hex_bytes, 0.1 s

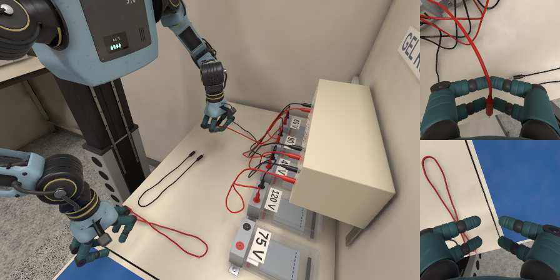R -234 493 226, 13 99 -6, -70 5 -71, 23, tips 19 -20 109, 19 20 109, -19 20 109, -19 -20 109. L 29 465 633, 12 99 -2, -77 8 -63, 0, tips 19 4 107, 19 -5 107, -19 -11 106, -19 10 106. Base. Camera 580, -1 63 78, 100 2 0

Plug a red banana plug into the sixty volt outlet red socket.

800800800800800800C9E80080080080080080080080080080080080086E7ED7CB7EE80D9ACFFF800800800800800800800800800800800800800800800
